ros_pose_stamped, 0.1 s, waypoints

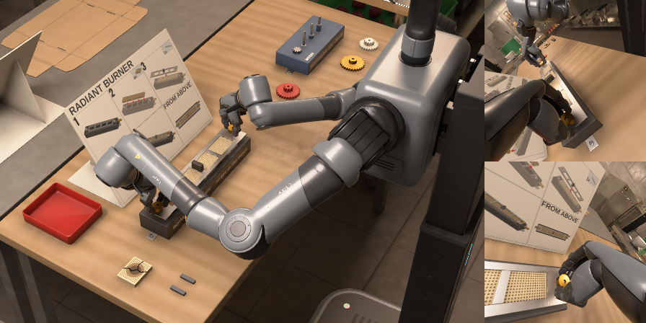R 522 -47 906, 0 -1 -100, 82 -57 1, 22, tips 17 24 123, 25 62 125, 6 63 125, -13 42 56. L 538 294 905, -1 0 -100, 15 99 0, 21, tips 17 -26 123, 25 -63 125, 6 -64 125, -14 -42 56. Camera -265 1338 2277, 35 -64 -69, -88 -48 0
right_pose: {position: {x: 0.5219, y: -0.0474, z: 0.9063}, orientation: {x: 0.887, y: 0.461, z: -0.003, w: 0.006}}
right_gripper: {position: 0.0219}
right_thumb: {thumb_x: 0.0168, thumb_y: 0.0242, thumb_z: 0.1234}
right_index: {index_x: 0.0249, index_y: 0.0621, index_z: 0.1251}
right_middle: {middle_x: 0.0056, middle_y: 0.0630, middle_z: 0.1246}
right_ring: {ring_x: -0.0135, ring_y: 0.0420, ring_z: 0.0564}
left_pose: {position: {x: 0.5381, y: 0.2944, z: 0.9050}, orientation: {x: -0.073, y: -0.997, z: 0.002, w: 0.003}}
left_gripper: {position: 0.0212}
left_thumb: {thumb_x: 0.0170, thumb_y: -0.0256, thumb_z: 0.1231}
left_index: {index_x: 0.0250, index_y: -0.0631, index_z: 0.1249}
left_middle: {middle_x: 0.0056, middle_y: -0.0636, middle_z: 0.1246}
left_ring: {ring_x: -0.0135, ring_y: -0.0424, ring_z: 0.0564}

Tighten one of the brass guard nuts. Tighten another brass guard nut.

right_pose: {position: {x: 0.5205, y: -0.0465, z: 0.9061}, orientation: {x: 0.827, y: 0.562, z: -0.002, w: 0.005}}
right_gripper: {position: 0.0227}
right_thumb: {thumb_x: 0.0160, thumb_y: 0.0240, thumb_z: 0.1232}
right_index: {index_x: 0.0248, index_y: 0.0636, index_z: 0.1250}
right_middle: {middle_x: 0.0056, middle_y: 0.0642, middle_z: 0.1245}
right_ring: {ring_x: -0.0135, ring_y: 0.0415, ring_z: 0.0564}
left_pose: {position: {x: 0.5389, y: 0.2949, z: 0.9051}, orientation: {x: 0.045, y: -0.999, z: 0.003, w: 0.002}}
left_gripper: {position: 0.0228}
left_thumb: {thumb_x: 0.0169, thumb_y: -0.0250, thumb_z: 0.1229}
left_index: {index_x: 0.0249, index_y: -0.0636, index_z: 0.1248}
left_middle: {middle_x: 0.0056, middle_y: -0.0654, middle_z: 0.1240}
left_ring: {ring_x: -0.0133, ring_y: -0.0411, ring_z: 0.0574}
